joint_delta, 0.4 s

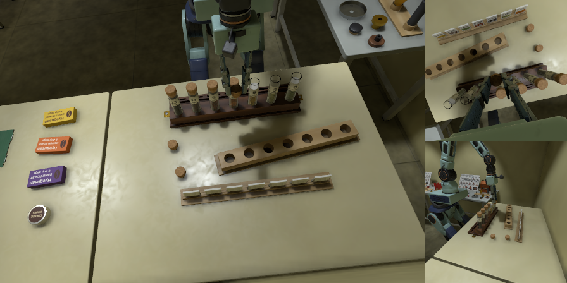R joints -1 13 -3 123 2 36 -4, 455 -15 208, 15 0 -99, 0 -100 0, 30. Torso joints 343. Base. Camera 868 -79 728, -44 -3 -90, 10 99 -8

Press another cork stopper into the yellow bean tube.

R433434524576471496612470
